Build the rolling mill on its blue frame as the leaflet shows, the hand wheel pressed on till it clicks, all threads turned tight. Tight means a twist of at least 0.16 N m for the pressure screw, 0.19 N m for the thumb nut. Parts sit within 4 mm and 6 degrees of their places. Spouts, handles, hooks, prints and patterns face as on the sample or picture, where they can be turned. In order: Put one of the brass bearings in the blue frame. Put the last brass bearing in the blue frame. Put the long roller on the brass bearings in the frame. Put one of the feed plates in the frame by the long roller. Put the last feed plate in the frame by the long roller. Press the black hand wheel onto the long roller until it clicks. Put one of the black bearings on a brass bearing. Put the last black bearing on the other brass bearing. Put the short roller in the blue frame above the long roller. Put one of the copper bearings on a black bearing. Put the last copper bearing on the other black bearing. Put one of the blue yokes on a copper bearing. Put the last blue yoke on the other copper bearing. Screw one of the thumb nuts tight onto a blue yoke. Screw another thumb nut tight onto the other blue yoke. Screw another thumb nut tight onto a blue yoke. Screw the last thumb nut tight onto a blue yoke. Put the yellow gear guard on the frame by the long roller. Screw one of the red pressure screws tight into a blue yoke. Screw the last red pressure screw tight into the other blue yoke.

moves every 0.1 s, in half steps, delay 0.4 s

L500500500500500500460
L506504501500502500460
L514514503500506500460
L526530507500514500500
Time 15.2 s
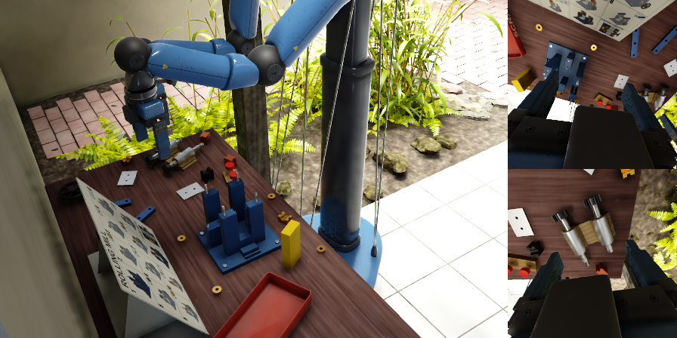C537 R409702595500600500437500577094e480658630 L430662493500600500437500577094e499629525

L541544511500522500461
L553556515500526500500
L562562517500532500500
L567560518500534500500
L569554517500534500500
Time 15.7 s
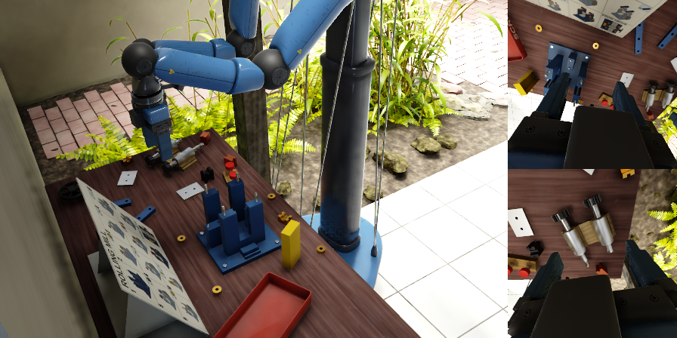C537 R409702595500600500437500577094e480658630 L434667494500600500443500582058e502632526

L567548518500536500500
L567542518500536500500
L567536518500534500500
L567532518501534497500
L567528518501534497500
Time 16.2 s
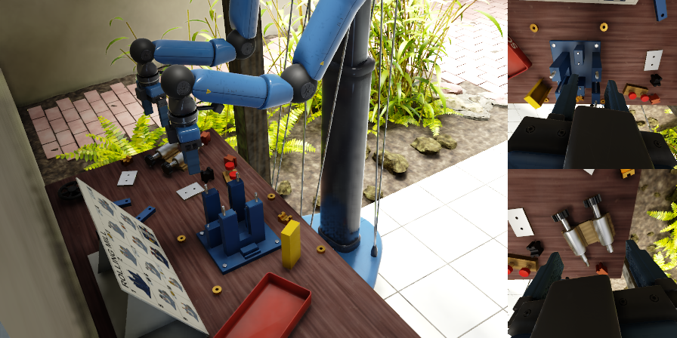C537 R409702595500600500437500577094e480658630 L451682498499600500471500596041e518646532

L567526518500534500500
L570524518500536500500
L570524518500536500500
L567524518500534500500
L566524516500534500500
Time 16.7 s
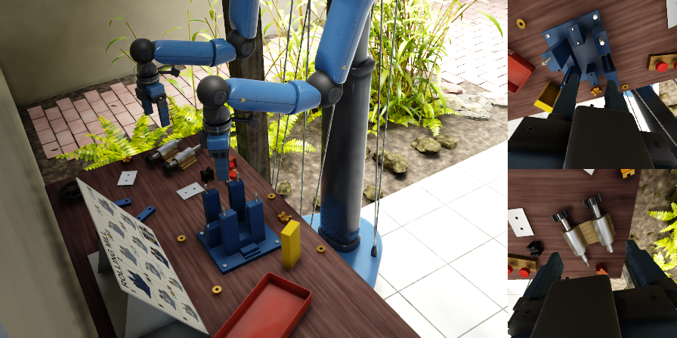C537 R409702595500600500437500577094e480658630 L470692503500600500504500600041e536654539

L567528518499536498500
L567534518499536498500
L564544517500534500500
L560558515500530500500
L549568513500526500500
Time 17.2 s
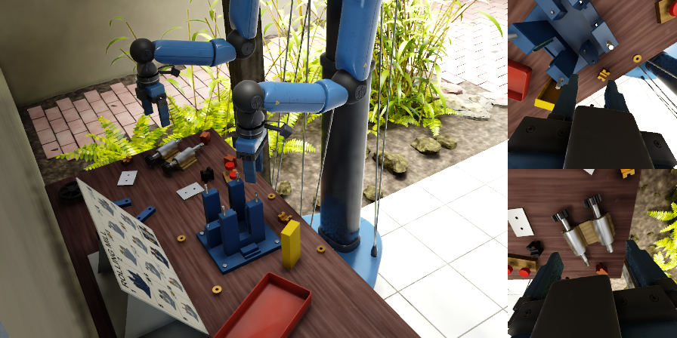C537 R409702595500600500437500577094e480658630 L489699508499600500537500593041e553658548

L536574510500518500500
L522578507500512500500
L511576502
L504560499
L500540500
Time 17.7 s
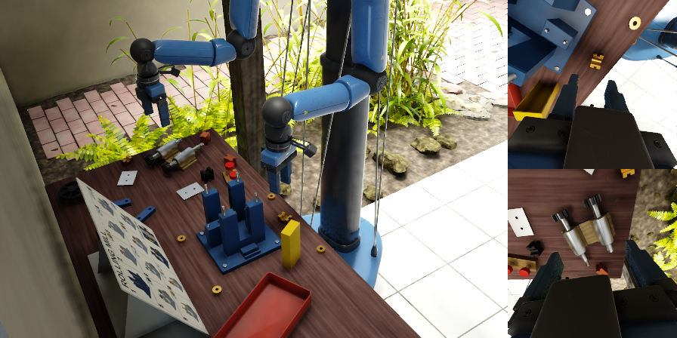C537 R409702595500600500437500577094e480658630 L505714512500600500562500578041e568658559

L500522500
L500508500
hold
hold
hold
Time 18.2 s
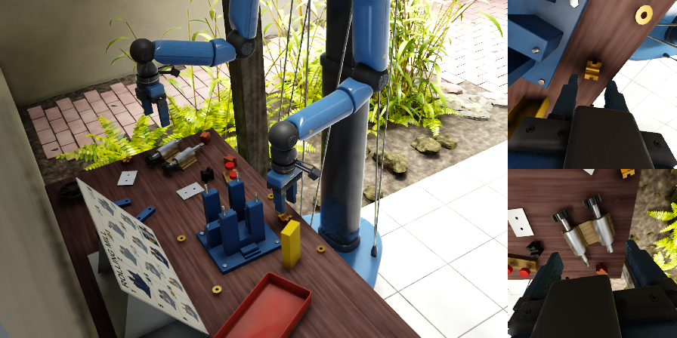C537 R409702595500600500437500577094e480658630 L507730512500600500565500576041e570658560

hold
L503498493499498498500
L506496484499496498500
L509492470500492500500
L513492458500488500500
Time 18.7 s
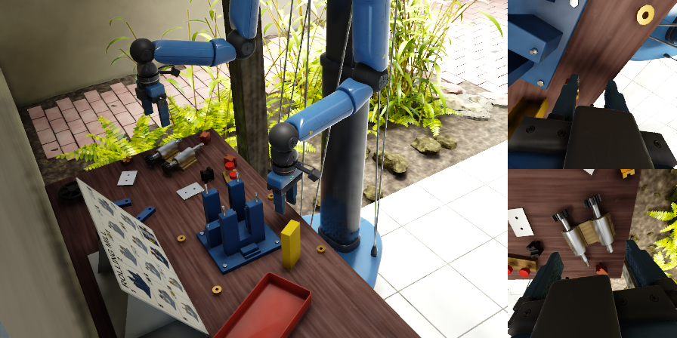C537 R409702595500600500437500577094e480658630 L507731512500600500565500576041e569658560

L515494454500486500500
L514498457500486500500
L510504469499490498500
L505508482499494498500
L502506492
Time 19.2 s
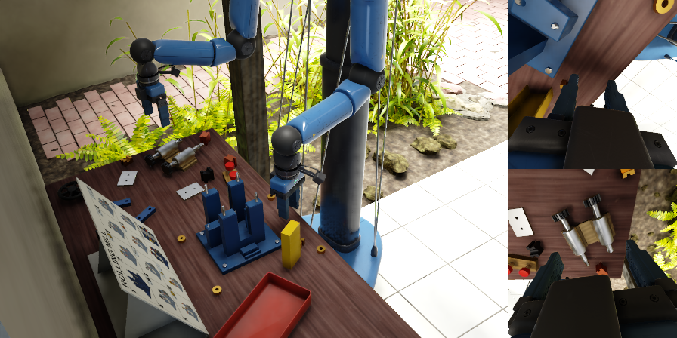C537 R409702595500600500437500577094e480658630 L509729505500600500559500581041e567658559

hold
hold
hold
B501502505
B502507519
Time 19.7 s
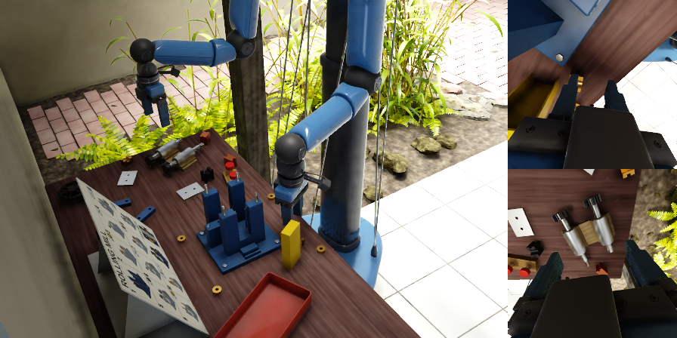C537 R409702595500600500437500577094e480658630 L511731498500600500553500585041e564658557

B504513537
B505519551
B505522556
L504502495 B505521553
B504516542
B502508525
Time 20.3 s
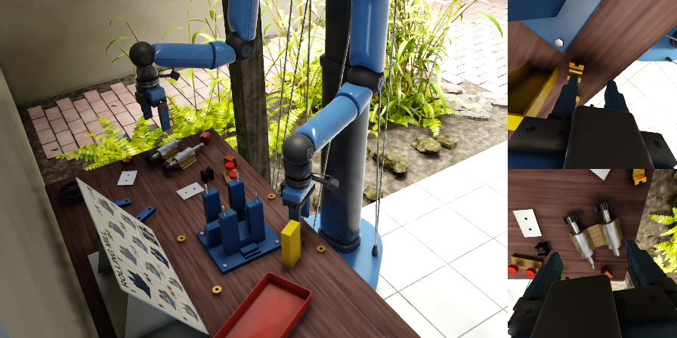C537 R411703586500600499432501574094e480658624 L518730495501600499548500587041e568658555

R495500511
hold
hold
hold
hold
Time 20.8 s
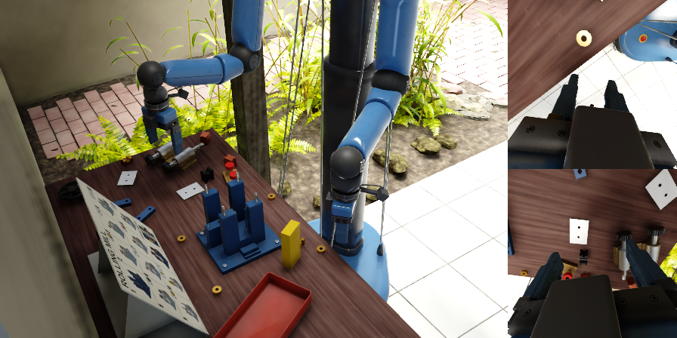C537 R422702553500600501421499561094e482658604 L543731482500600500533500594041e581658552

hold
hold
hold
hold
hold
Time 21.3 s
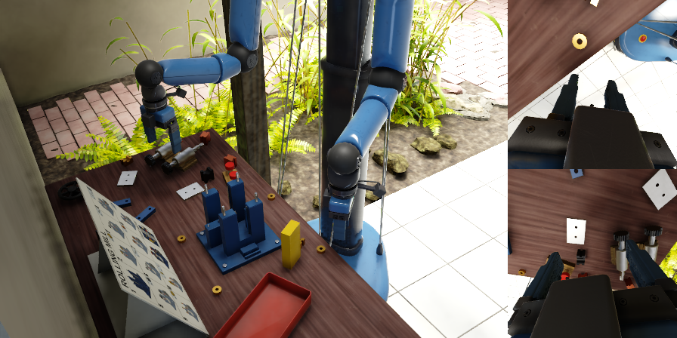C537 R421702555500600500421500561094e482658605 L542730484501600500533500594041e580658553

L491500504501488502505
L483500507502476506500
L478500507502470506500
L475500509502466506500
L473500511500464507500
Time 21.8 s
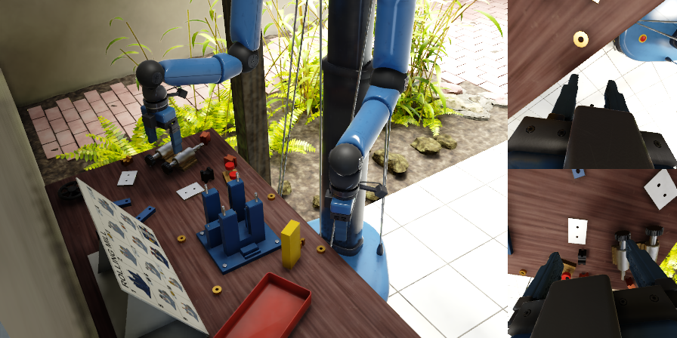C537 R421702555500600500421500561094e482658605 L542730484501600500533500594041e581658552

L472500512498464508500
L472500512498464508500
L472500509500464507500
L475500509500464507500
L474500508498464508500
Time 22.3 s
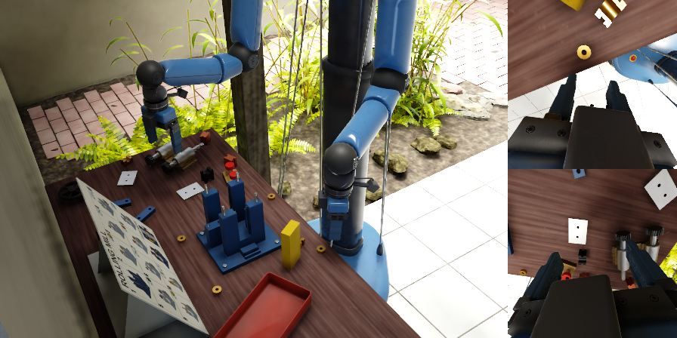C537 R421702555500600500421500561094e482658605 L536731486495600500505500600046e581658553

L475500509498464508500
L472500509498464508500
L472500509496464508500
L474500508494464506500
L476500507496464508500
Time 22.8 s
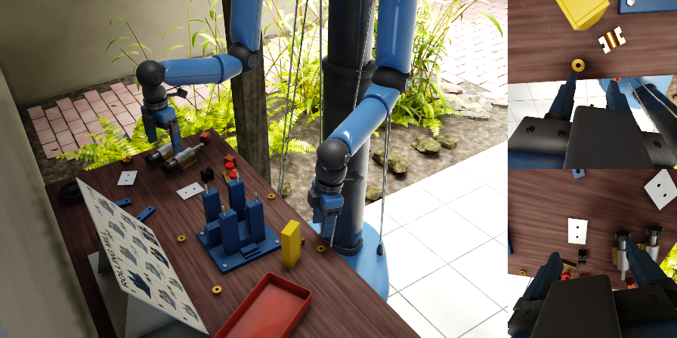C537 R421702555500600500421500561094e482658605 L528731489489599496470500595046e583658554

L476502507496464508500
L474504508496464505500
L476506507496466505500
L478508503496470505500
L482512502495478503500
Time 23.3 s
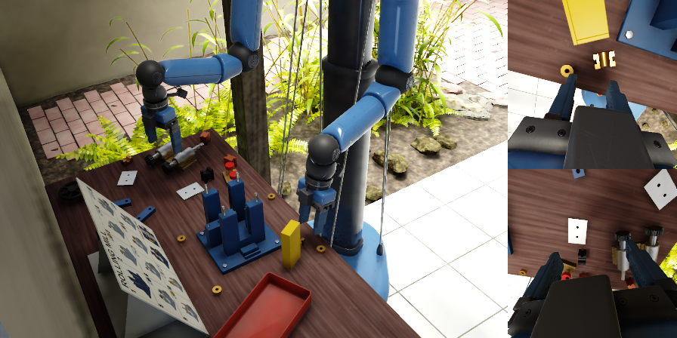C537 R421702555500600500421500561094e482658605 L521731491485598488439500580046e585658555

L489508502497488502500
L498502501
hold
hold
hold
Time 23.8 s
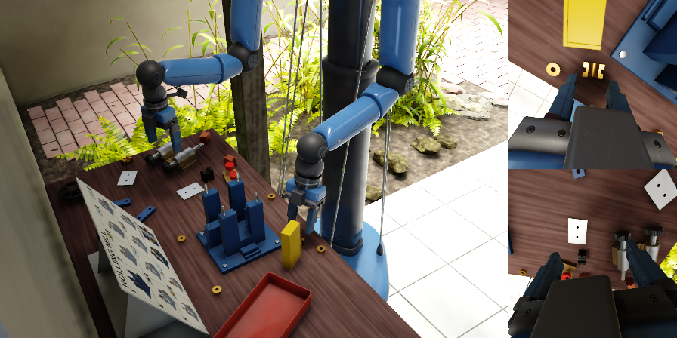C537 R421702555500600500421500561094e482658605 L515733492485597479419500559046e585658553

hold
L499510498
L498520494
L496532491
L496538491502500499500
L497534492
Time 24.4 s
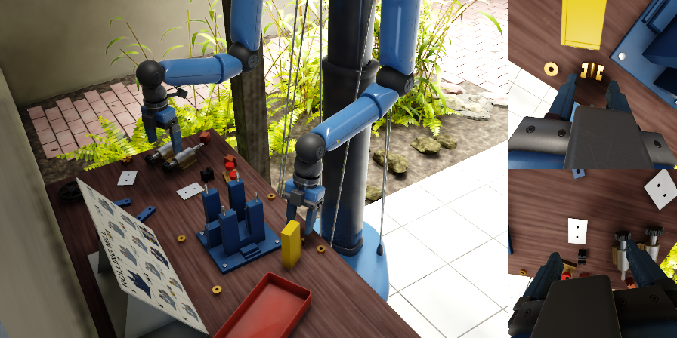C537 R421702555500600500421500561094e482658605 L515734493485597479418500557046e585658553

L497524495
L499512498
hold
hold
L500498500500500500460
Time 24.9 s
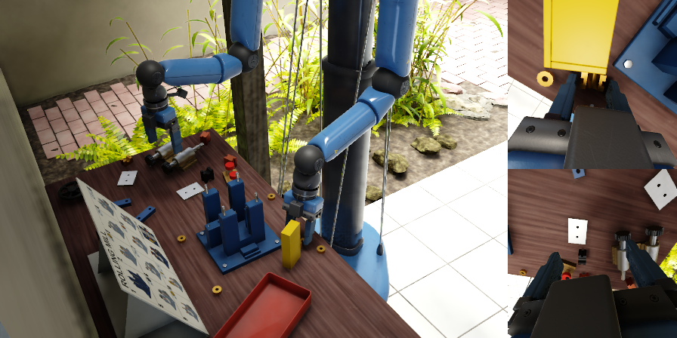C537 R421702555500600500421500561094e482658605 L514742490486597479418500557046e581658550

L500500500500500500460
L500500500500500500460
hold
L500500500500500500463
hold
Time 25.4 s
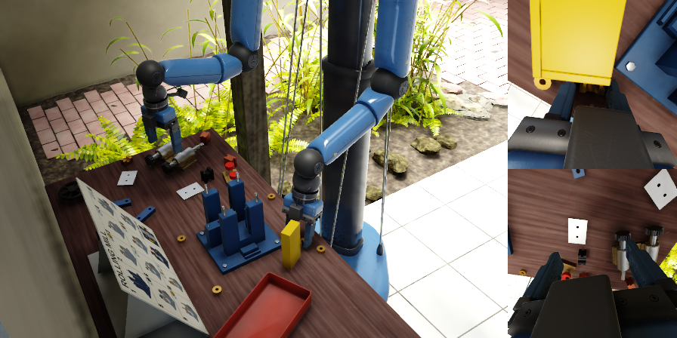C537 R421702555500600500421500561094e482658605 L513743490486597479418500557046e580659549

hold
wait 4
L502488503
L507476503
L522470493
L540470478
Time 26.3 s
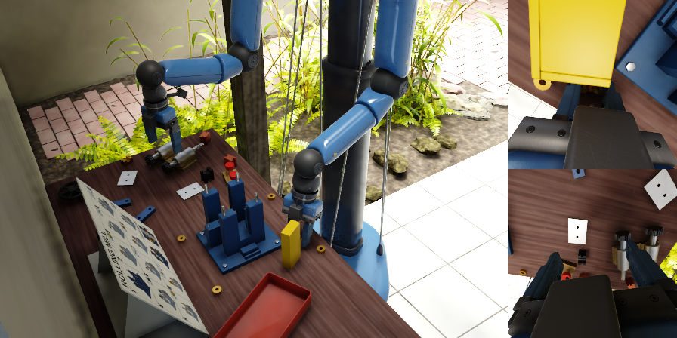C537 R421702555500600500421500561094e482658605 L513744490486597479418500557034e580659549

L559476458
L566486441
L558498421
L540508406
L523516408
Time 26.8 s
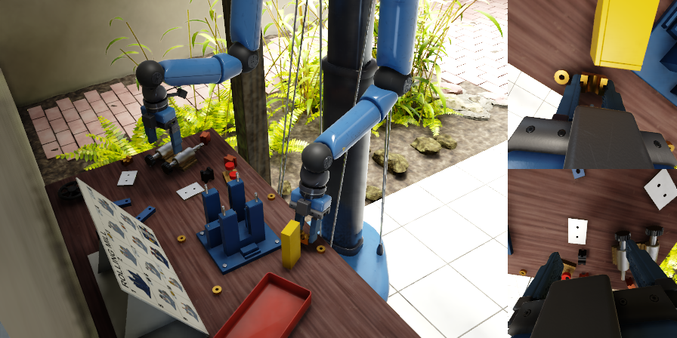C537 R421702555500600500421500561094e482658605 L520737487485597479418500558034e583658552

L510518418
L503514440
L500508461
L501504483
hold
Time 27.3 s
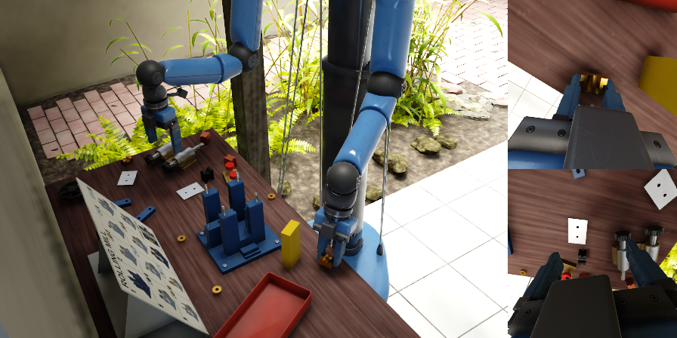C537 R421702555500600500421500561094e482658605 L531739465485597480418500557034e577659546

hold
hold
L497504499
L497510499
L500512500
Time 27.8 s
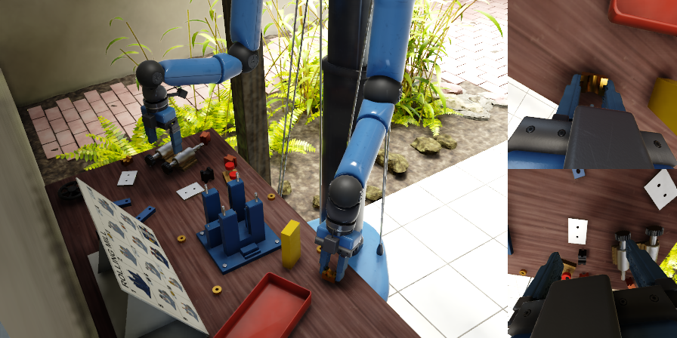C537 R421702555500600500421500561094e482658605 L532741457486597479418500557034e573658538

L501512502
hold
L500502500
hold
hold
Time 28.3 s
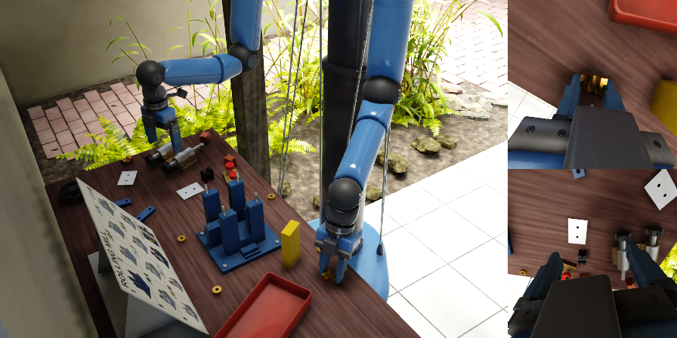C537 R421702555500600500421500561094e482658605 L531743457486597479418500557034e573658537

L500502500500500500512
hold
hold
hold
hold
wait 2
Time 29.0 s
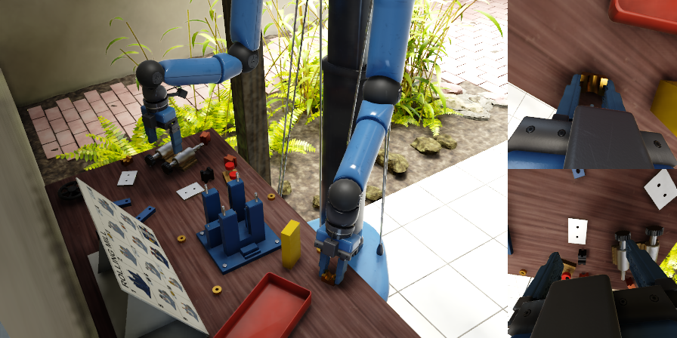C537 R421702555500600500421500561094e482658605 L531743457486597479418500557034e573658537

hold
L502488503
L503476505500500500494
L504468507500504500500
L504464507502510499500
L503472505503520498500
L500482500503530498500
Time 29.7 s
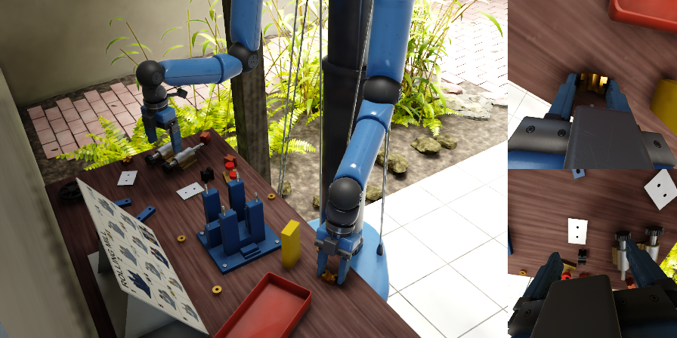C537 R421702555500600500421500561094e482658605 L532742458485597479418500557046e573658537

L497488499503534498500
L497490499504534495500
L499492498504534495500
L499492498504534495500
L500492500504534495500
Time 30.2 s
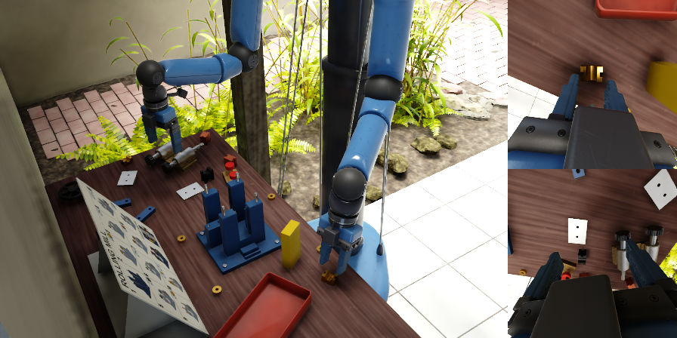C537 R421702555500600500421500561094e482658605 L532735459483597484430500571040e574658539

L500492500502534496500
L499494498501534494500
L499494498501534494500
L501494497501534494500
L501494497501534494500
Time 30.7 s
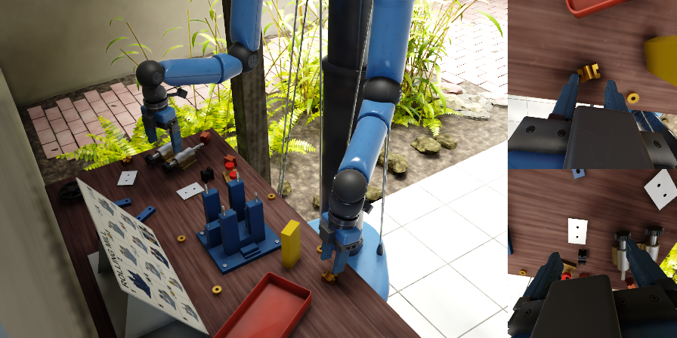C537 R421702555500600500421500561094e482658605 L532733459484598493457500590040e572658535

L501494497501534494500
L501494497501534494500
L499494498501534494500
L499494498500534493500
L501496497498534494500
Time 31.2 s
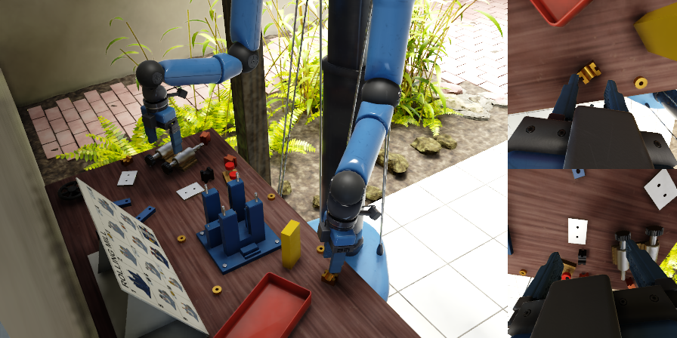C537 R421702555500600500421500561094e482658605 L532731458488599498488500599040e571657531

L501496497498534494500
L501496497499534496500
L499496496499534496500
L499498496497534495500
L501500497497532495500
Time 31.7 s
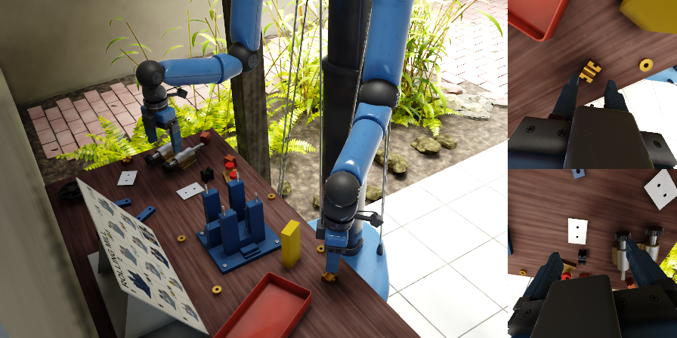C537 R421702555500600500421500561094e482658605 L532730457494600501521500598040e569656528

L501504497498528497500
L501508497498522497500
L500506500498512497500
hold
L500500500
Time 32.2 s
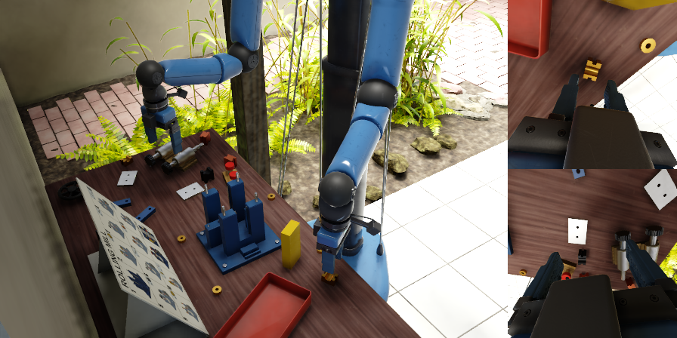C537 R421702555500600500421500561094e482658605 L532730456498600501551500586040e568655526

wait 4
L502498499
hold
hold
hold
L500510500
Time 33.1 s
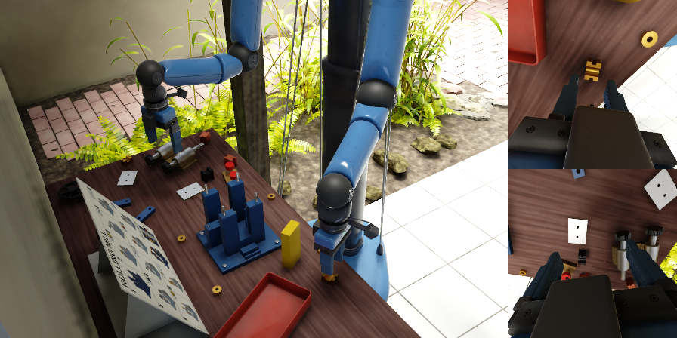C537 R421702555500600500421500561094e482658605 L532731456500600500557500582040e567655526

L498522501
L498532501501502502500
L500540500
L500536500500500500500
L500524500
L500512500
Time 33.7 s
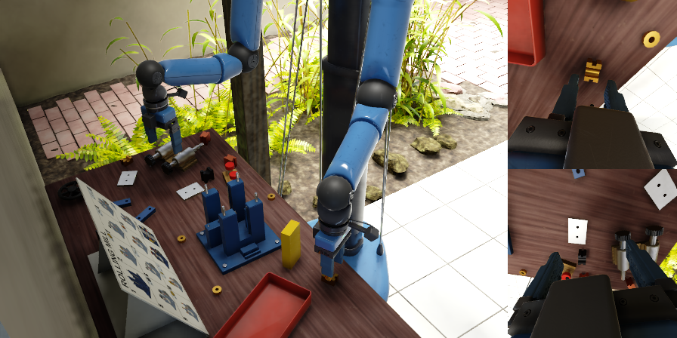C537 R421702555500600500421500561094e482658605 L532733456500600500557500582040e567655525

hold
hold
L500498500500500500460
hold
hold
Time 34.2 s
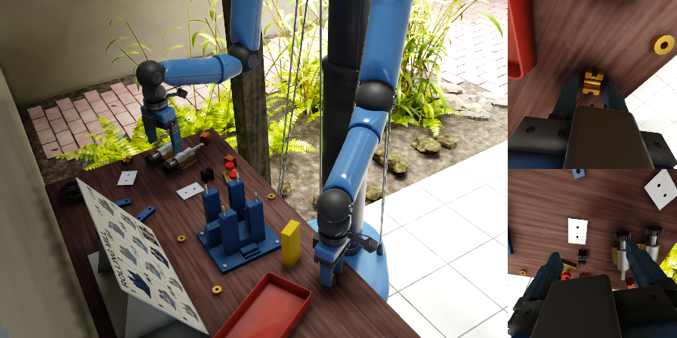C537 R421702555500600500421500561094e482658605 L532741456500600500558500582040e565654523

hold
hold
hold
hold
hold
L498488501
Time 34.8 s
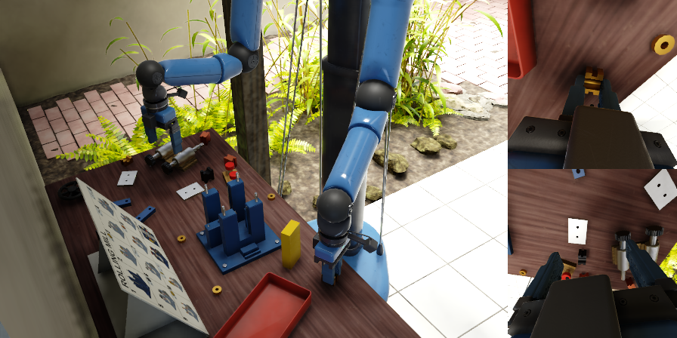C537 R421702555500600500421500561094e482658605 L532741456500600500558500582024e565654523

L497476502
L484464498500494500500
L469454497500486500500
L451444495500478500500
L433436494500472500500
L425434492502468499500
L423436493503468501500
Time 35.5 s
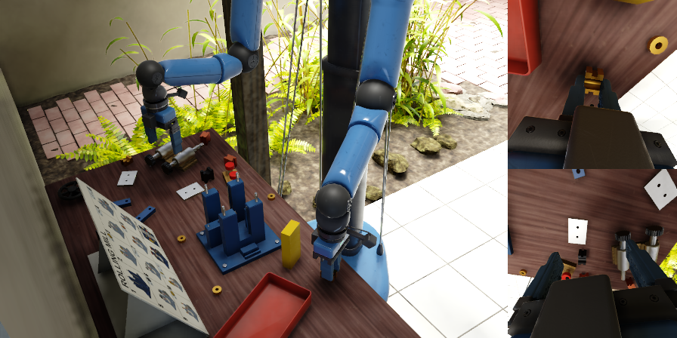C537 R421702555500600500421500561094e482658605 L530736456500600500556500583024e566655524

L423436496501468502500
L425438500500466500500
L432446510500466500500
L438454522500466500500
L444462535500466500500
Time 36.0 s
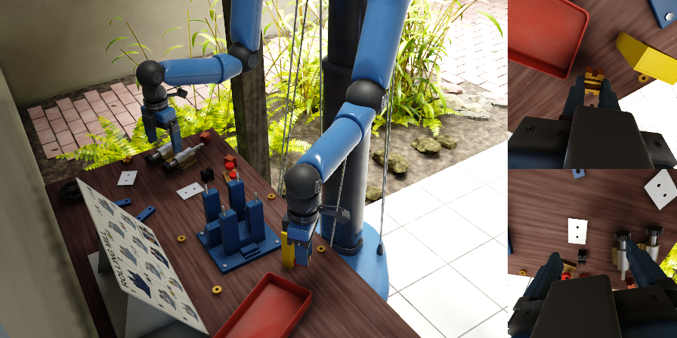C537 R421702555500600500421500561094e482658605 L512720454500600500533500595024e558652519

L449466546501466502500
L456476556501466502500
L461482564500464500500
L466486571500464500500
L467488573500466500500
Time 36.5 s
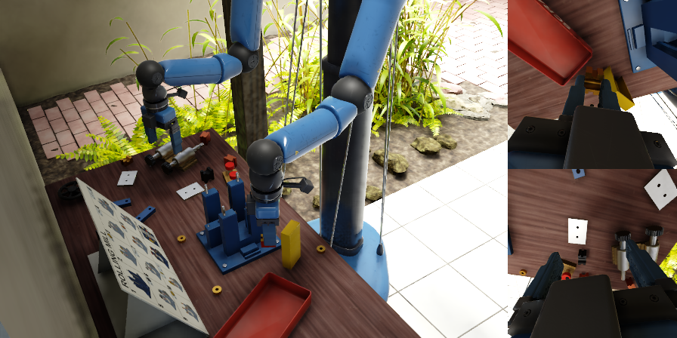C537 R421702555500600500421500561094e482658605 L494706459500600500501500600024e549648517

L470494570500468500500
L473496564501470502500
L481500547501478502500
L488506529502488499500
L494504513502494499500
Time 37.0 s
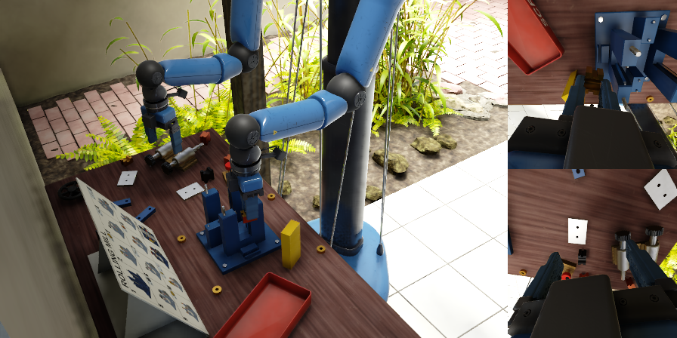C537 R421702555500600500421500561094e482658605 L483701476500600500468500595024e547650524

hold
hold
L500508500
L500516500498500501500
L500520500
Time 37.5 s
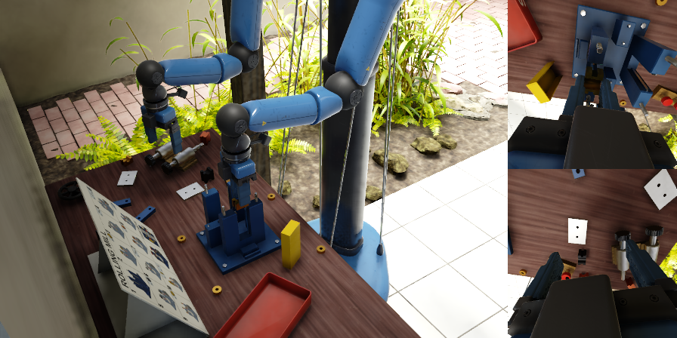C537 R421702555500600500421500561094e482658605 L479701488500600500452500588024e547651529

L500524500
L500536500
L500550500
L500560500
L500564500
